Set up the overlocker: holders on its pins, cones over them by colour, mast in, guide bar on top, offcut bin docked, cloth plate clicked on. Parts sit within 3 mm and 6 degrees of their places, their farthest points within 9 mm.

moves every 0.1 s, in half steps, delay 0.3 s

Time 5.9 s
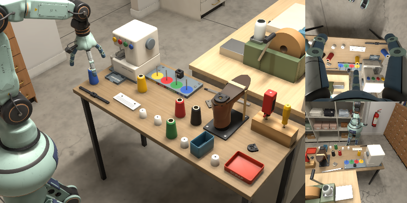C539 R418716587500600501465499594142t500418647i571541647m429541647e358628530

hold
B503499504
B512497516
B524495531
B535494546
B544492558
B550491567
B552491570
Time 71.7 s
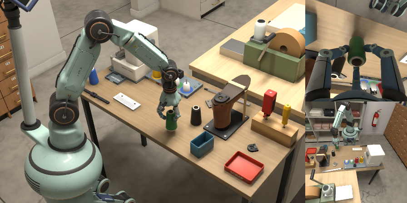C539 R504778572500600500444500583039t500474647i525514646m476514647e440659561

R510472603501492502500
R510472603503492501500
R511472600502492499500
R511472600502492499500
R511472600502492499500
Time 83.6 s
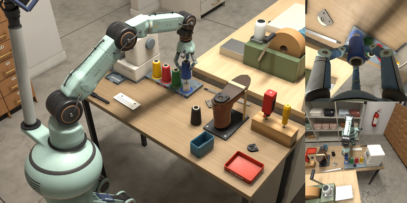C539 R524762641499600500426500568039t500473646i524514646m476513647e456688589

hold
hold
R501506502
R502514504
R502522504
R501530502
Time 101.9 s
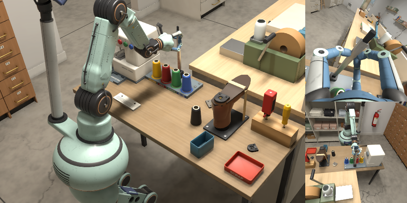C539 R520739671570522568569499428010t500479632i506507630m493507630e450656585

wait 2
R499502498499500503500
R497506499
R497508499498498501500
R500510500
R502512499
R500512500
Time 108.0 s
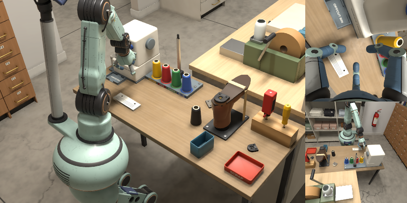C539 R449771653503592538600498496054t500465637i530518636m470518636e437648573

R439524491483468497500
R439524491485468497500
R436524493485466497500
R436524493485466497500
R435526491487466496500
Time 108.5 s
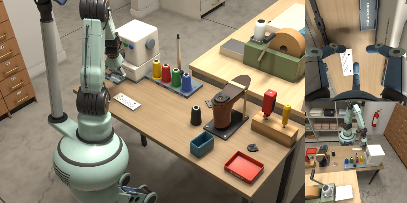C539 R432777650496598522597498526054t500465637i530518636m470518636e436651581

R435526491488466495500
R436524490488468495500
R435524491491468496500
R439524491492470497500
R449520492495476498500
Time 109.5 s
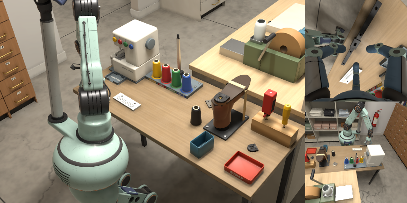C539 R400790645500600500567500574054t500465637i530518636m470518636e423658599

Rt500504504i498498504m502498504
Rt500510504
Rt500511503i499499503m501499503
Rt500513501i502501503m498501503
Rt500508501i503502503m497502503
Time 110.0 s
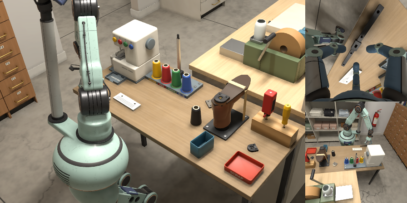C539 R399790645500600500566500575054t500466638i530518637m470517637e422658599

Rt500504501i504502503m497502503
Rt500499503i504503503m496502503
Rt500496504i504503503m496503503
Rt500495504i504503503m496503503
hold
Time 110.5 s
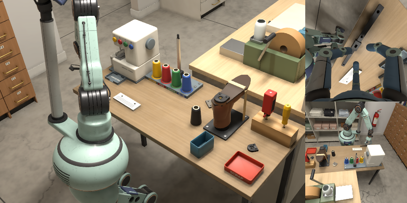C539 R399790645500600500566500575047t500480642i533519643m468518643e422658599

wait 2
R498514496
R496528493
R496542493498500501500
R497548495
R499540498
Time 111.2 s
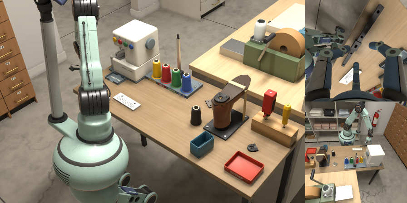C539 R399791645500600500566500575059t500475647i538522647m463522647e422659600

R500528500
R500514500
hold
hold
R500502500
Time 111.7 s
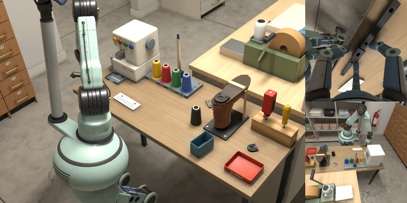C539 R399802644500600500566501575058t500475647i537522646m463522647e420664607

R500498500m500499500
hold
hold
Ri499499500
Rm500501500
hold
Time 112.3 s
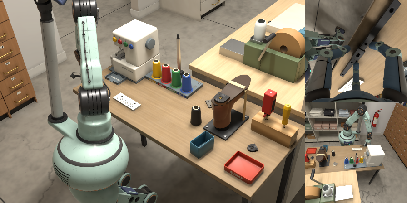C539 R399802644500600499566501575058t500475647i537521647m463522647e420664607

hold
Rt500512500i491495500m510494500
hold
Rt500511500m508495500
hold
Rt500505499i497498500m502498500
Rt500507498i495496499m503497499
Rt500508497i494494498m505496499
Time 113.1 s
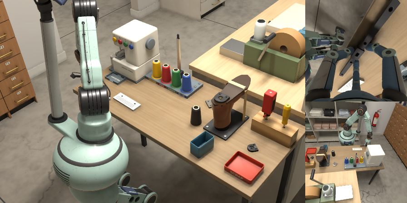C539 R399802644500600499566501575039t500486648i529518647m471517647e420664607

Rt500509495i494493497m505495498
Rt500509495i494492497m506493498
Rt500509494i494491497m506491497
hold
hold
R504482500
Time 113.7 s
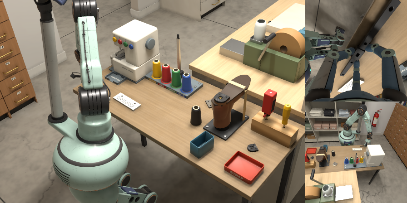C539 R399802644500600499566501575035t500488647i527517646m472518647e420664607

R511462503
R529442508
R548432511
R564428515
R569426516
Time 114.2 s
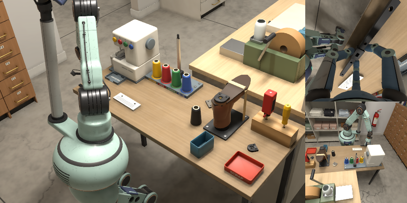C539 R401796644500600499566501575035t500487646i527516646m473516646e421662604

R572428517
R572428517499502498500
R572428517
R572428517
R572428517
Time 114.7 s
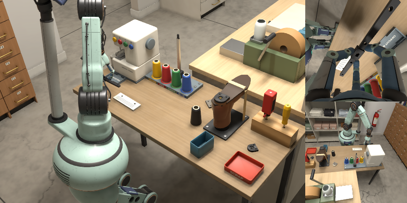C539 R420774648499600500566501575035t500487646i527516646m473516646e432653587

R569428516
R572426517
R571428515
R571428515
R572428517501502497500
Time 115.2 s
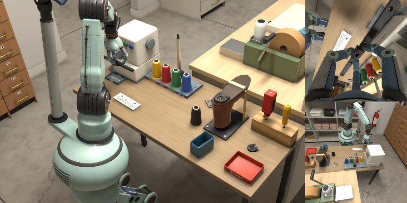C539 R438756652499600500566501575035t500487646i527516646m473516646e435650579

R574430518
R576434517
R584446520
R590460521
R597472522
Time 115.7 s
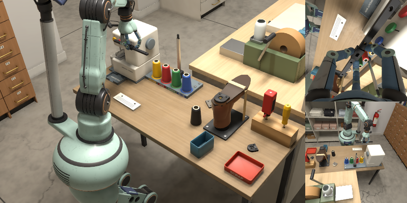C539 R460734657500600500567500574035t500487646i527516646m473516646e438650577

R597484522499502498500
R599490521
R601492522
R601492522
R599492521
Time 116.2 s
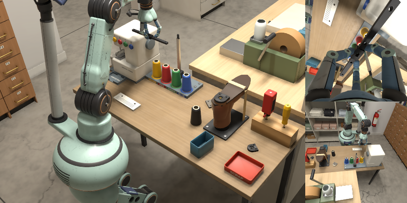C539 R482727662500600500567500574035t500487646i527516646m473516646e445654584

R594496521
R589500520500502500500
R571504515
R548508511
R523506506
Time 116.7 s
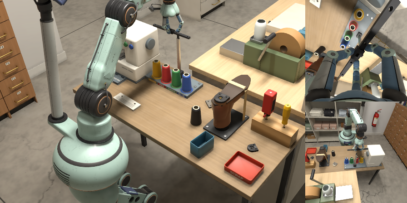C539 R512725669499600500568501574035t500487646i527516646m473516646e461668600

R507502501
hold
hold
hold
hold
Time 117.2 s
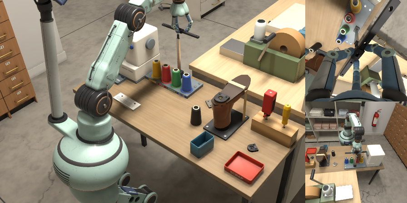C539 R518726670500600500568500573035t500487646i527516646m473516646e466674603

hold
R494502501
R489506501501500497500
R487506500
R487506500499500498500
R494506501
R498506501
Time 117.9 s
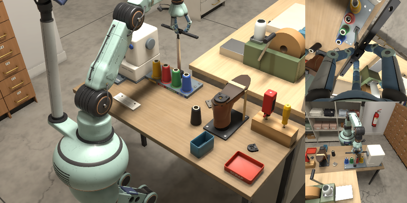C539 R517727670501600500568499573035t500487646i527516646m473516646e465672602

R500508500
R500512500
R500512500
R500512500
hold
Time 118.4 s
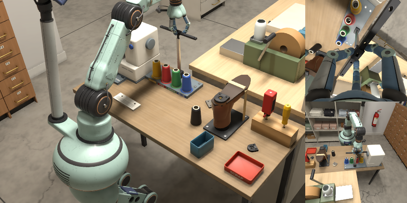C539 R516729670501600500568499573035t500487646i527516646m473516646e463671602

hold
R502506499
hold
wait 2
Rt500489499i513508501m487508501
Rt500491497i516509502m484509502
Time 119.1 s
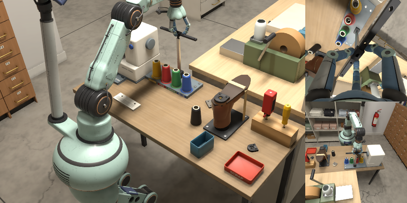C539 R516731670502600500568499573034t500487646i527516646m473516646e463671601

Rt500491497i516509502m484509502
Rt500494500i517509500m483509500
Rt500498503i517509499m483509499
Rt500500503i515509498m485508498
Ri511506499m489506499
Ri507504500m492504500
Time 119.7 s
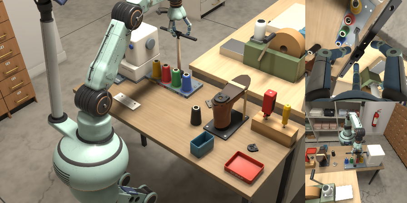C539 R516731670501600500568499573072t500476644i547527648m453527648e464671601

Ri506503500m494503500
Ri505503500m496503500
hold
Rm499501500
R500498500
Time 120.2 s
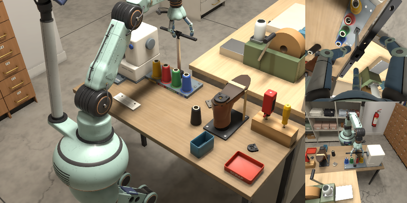C539 R516731670501600500568499573098t500477646i564537647m436537647e464671601

R500482500
R496468497501500502500
R486474485
R475486473
R471498470
R476506474
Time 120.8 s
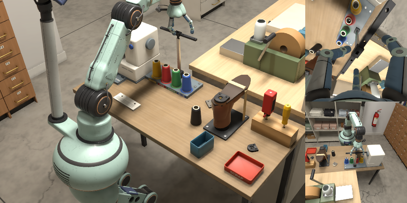C539 R515727669501600500568499573099t500477646i565538647m436537647e462669600

R486514487
R496518497
R501518502
R503522501i499499500
R503526501i498498501m501498501
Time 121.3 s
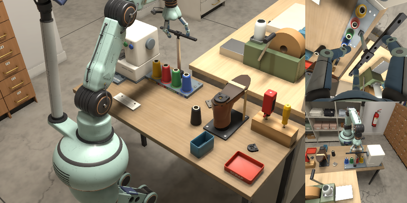C539 R510728664501600501568499573100t500477646i565538647m435538647e458663594

R501528502i496496501
R500528500i495496502m502497501
R500528500i494495502m503496501
R502528499i494496502m505496501
R500530500i499500500m502500500
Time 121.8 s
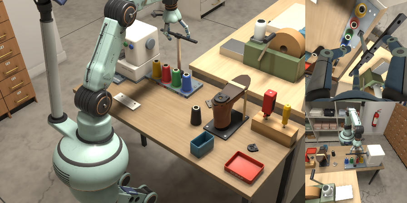C539 R510732664502600501568498573100t500477646i565537646m434538646e458663594

R500538500i498501501m503500501
R500542500m504499502
R502542499i498498502m502498502
R503538501
R502524504
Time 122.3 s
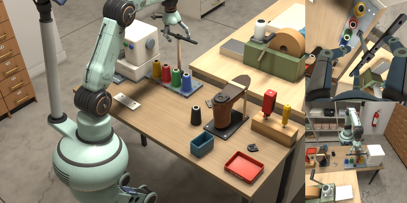C539 R510734664504600504568495573103t500477646i567542645m435542645e457662593

R502512504489500510500
R501510502
Ri498497501
Ri498499501m502498501
hold
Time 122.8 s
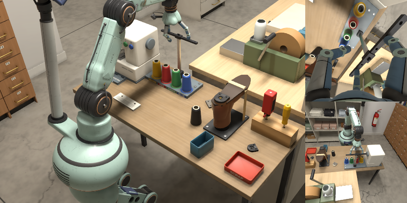C539 R510733664502600503568496573102t500477646i566541646m435540646e458663594

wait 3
R500512500
R497510499495502503500
R497508499
R500504500
R500500500497500504500
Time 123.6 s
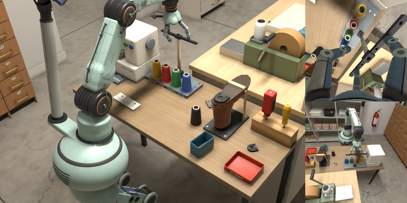C539 R510733664501600502568498573103t500477646i566542646m435541646e458663594

R500494500i498499501
R501488502i499500501
R501486502i499500501m501499501
R500490500
hold
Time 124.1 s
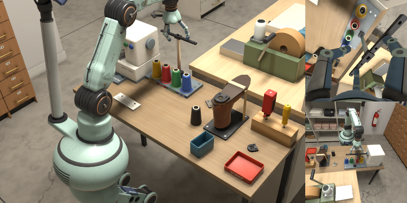C539 R509732664500600500568500573100t500477646i565540646m436539647e458663594

hold
hold
R498492483500506500500
R497484463500514500500
R496490435500522500500
R495504415500528500500
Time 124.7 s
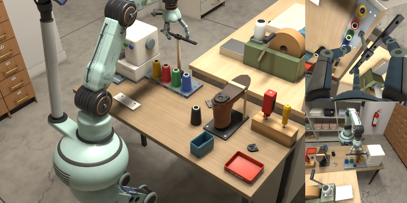C539 R509730664500600500569500573099t500477646i564540647m437538648e458664595

R494518404500532500500
R493530403500534500500
R495538402500536500500
R495540403498534501500
R495540402498534501500
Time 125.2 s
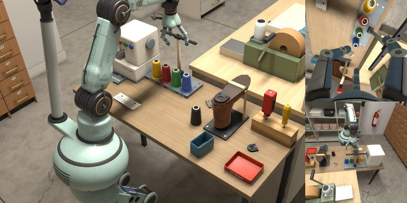C539 R508731643500600501585500553099t500477646i564540647m437538648e450653578

R496540401497534499500
R497540403497534499500
R497538403500534500500
R499540402500534500500
R500538403498534501500
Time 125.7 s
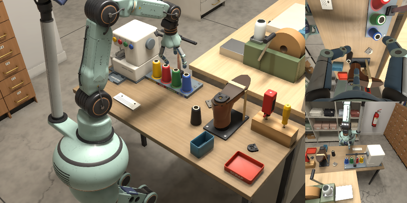C539 R507743616500600500597500523099t500477646i564540647m437538648e442648567

R503538404498534501500
R504540402497534499500
R504540403497534499500
R504540403498534501500
R509540403498534501500
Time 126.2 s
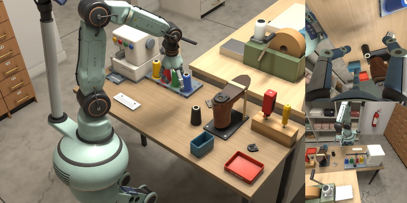C539 R507753592500600501600501494099t500477646i564540647m437538648e438647563

R513540403497534499500
R517540406497532499500
R521540406497534499500
R532540409497534499500
R543542413499534498500
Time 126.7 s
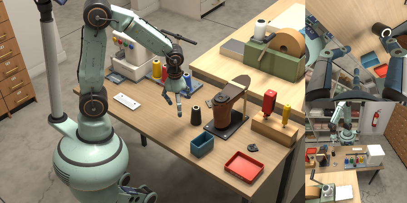C539 R509764566500600501592501462099t500477646i564540647m437538648e442647562

R557542428499534498500
R566540444498532501500
R562532468498524501500
R548522484499518498500
R525512496
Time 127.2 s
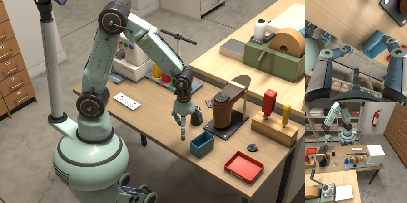C539 R519775542500600501575501434099t500477646i564540647m437538648e459652557

R507502501499502498500
hold
hold
hold
hold
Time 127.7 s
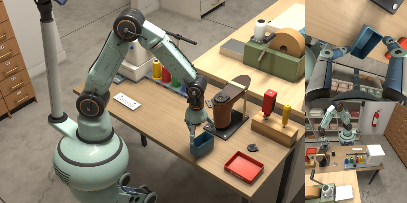C539 R529780538500600500565500424099t500477646i564540647m437538648e470657554

hold
R507512505
R514524511
R517534511
R514544511
R508550507
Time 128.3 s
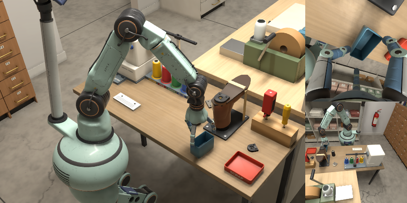C539 R530781538500600500566500424099t500477646i564540647m437538648e471657555

R504548503
R500540500
R500530500
R500514500
hold
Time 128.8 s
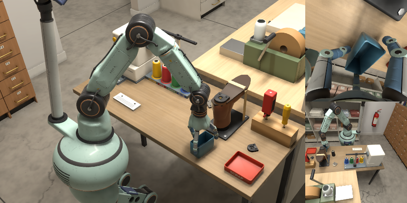C539 R532793540500600500565500424099t500477646i564540647m437538648e480663554

R500500500
hold
Ri499496500m502497500
Ri495493501m506495501
Ri494494501m506495501
Ri493495501m506496501
Ri494497500m505497500
